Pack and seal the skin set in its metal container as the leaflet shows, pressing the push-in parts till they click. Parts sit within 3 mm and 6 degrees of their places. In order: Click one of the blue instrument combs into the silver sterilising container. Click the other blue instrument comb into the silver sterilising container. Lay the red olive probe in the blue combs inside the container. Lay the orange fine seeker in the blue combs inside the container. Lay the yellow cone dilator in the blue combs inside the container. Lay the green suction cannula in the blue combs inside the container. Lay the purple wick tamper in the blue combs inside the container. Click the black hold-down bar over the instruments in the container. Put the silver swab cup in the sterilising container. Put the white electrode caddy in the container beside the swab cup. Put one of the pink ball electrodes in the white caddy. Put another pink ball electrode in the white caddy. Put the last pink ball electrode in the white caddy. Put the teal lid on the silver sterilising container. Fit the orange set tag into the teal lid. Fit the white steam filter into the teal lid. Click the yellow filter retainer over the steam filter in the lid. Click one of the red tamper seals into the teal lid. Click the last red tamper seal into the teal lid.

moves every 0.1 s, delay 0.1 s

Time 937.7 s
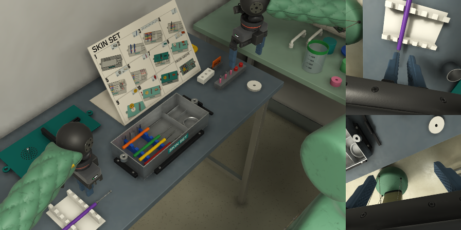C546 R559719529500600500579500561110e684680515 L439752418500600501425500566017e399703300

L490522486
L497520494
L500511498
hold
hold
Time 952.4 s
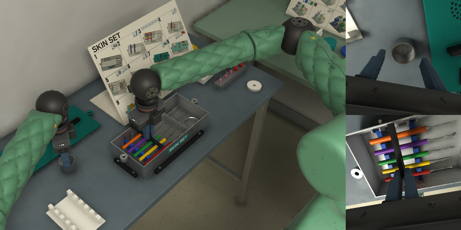C546 R481755475500600500566500575007e598691523 L417761458500600500468500595066e399707333

hold
hold
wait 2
R502498500
hold
R502498500
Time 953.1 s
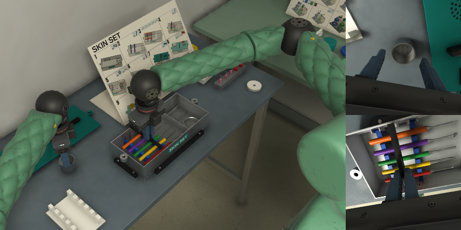C546 R481755475500600500566500575007e598692523 L417761458500600500468500595066e399707333

hold
hold
R501501500
R501503500
R501506500
R502508500
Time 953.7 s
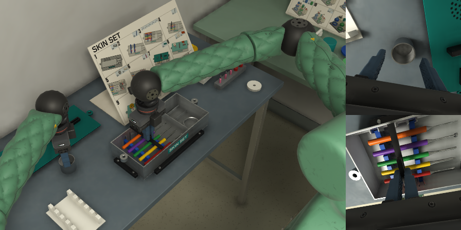C546 R481757475500600500566500575007e598692523 L417761458500600500468500595066e399707333

R502510499
R502510499
R501510500
R501509500
R501507500e496504499
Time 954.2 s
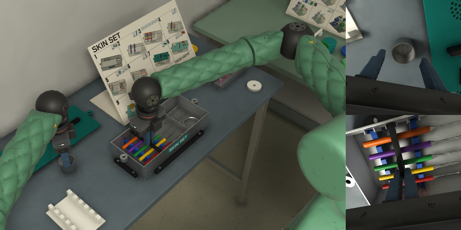C546 R481763475500600500566500575007e598695523 L417761458500600500468500595066e399707333

R502506500
R501505500
R502508500
hold
hold
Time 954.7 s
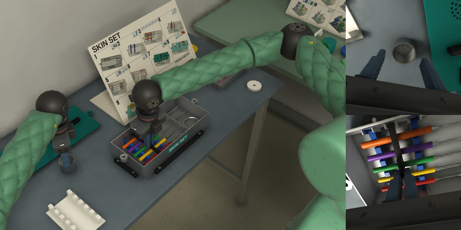C546 R481764475500600500566500575007e597696523 L417761458500600500468500595066e399707333

R502504500
R501501500500500499511
R502500500
hold
hold
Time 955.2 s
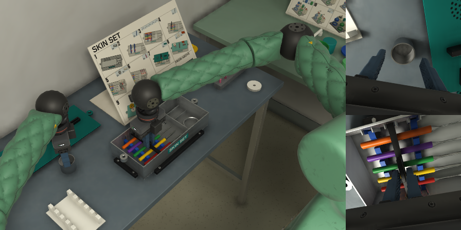C546 R481765475500600500566499575018e597696523 L417761458500600500468500595066e399707333

hold
R501497499
hold
hold
hold
R502489500 L501505500
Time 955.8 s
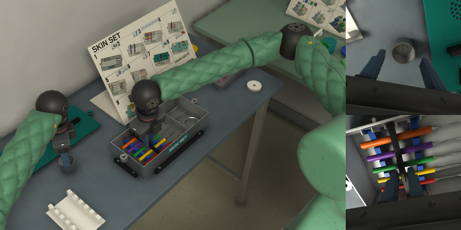C546 R481765475501600500566499575018e597696523 L417761458500600500468500595066e399707333

R502479501 L502511500
R506470508500502501500 L502513500
R512469518500504500528 L502511499
R519476531500508500500e524491505 L502507499
R524485541500512500500e529495505 L501504500500500500479
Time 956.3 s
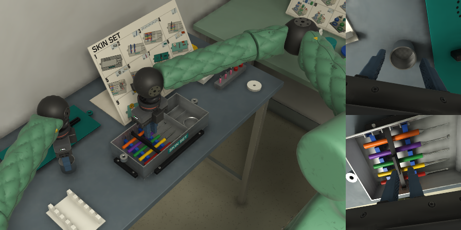C546 R483754479500600500568499573018e601691524 L417767458500600500468500595066e400709333

R527493549500518500500e534499505
R529499551500524500500e534504504
R529500553500527500500e534504503
R529500552500528500500e532505502
R530501552500529500500e530506501 L501499499500500500495
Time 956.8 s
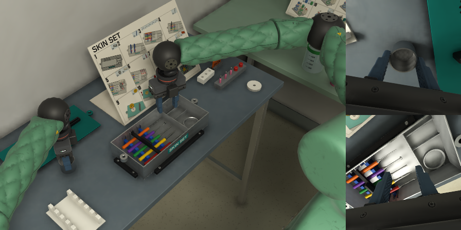C546 R497750505500600500590500544046e622689526 L417768458500600500468500595049e400709332

R529500552501529500500e526503500 Le501504506
R530501552501529500500e523504500
R530500553500529500500e521504499 Le501506506
R529500552500528500500e516504499 L501498500
R529502552501528500500e513507499
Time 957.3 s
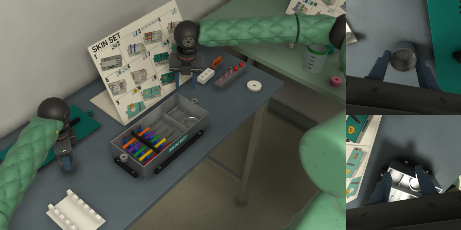C546 R512751534500600500600500490046e639689526 L417768458500600500468500595049e400709332

R528500551501526500500e510504499
R528503549501524500500e508504499
R525506545501519500500e504506500
R522509539500514500500e500507501
R518517531500509500500e498509500
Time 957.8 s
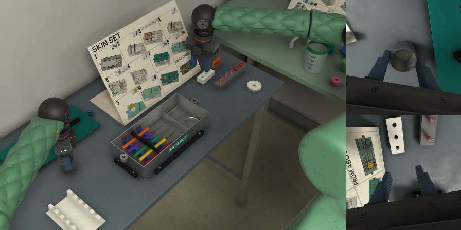C546 R527754561500600500585500447046e649691525 L417768458500600500468500595049e400710332

R512522521501504500500
R506521511
R502518503
R500509499
hold
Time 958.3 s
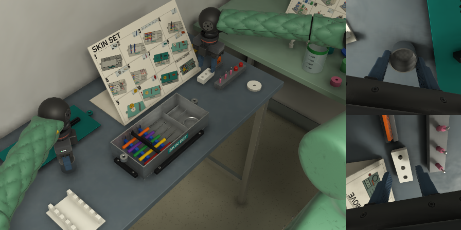C546 R533765572500600500580500440046e650695525 L417768459500600500468500595049e400710332

R501498499500501500500
hold
hold
hold
hold
R499498498
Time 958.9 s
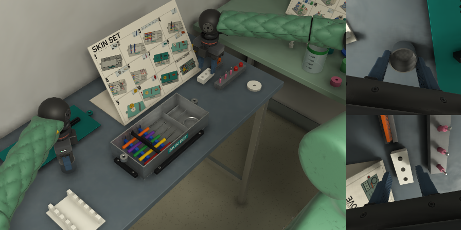C546 R533766572500600500579500439046e650696525 L417768458500600500468500595049e400710332

hold
R499498498
hold
hold
hold
L501487499
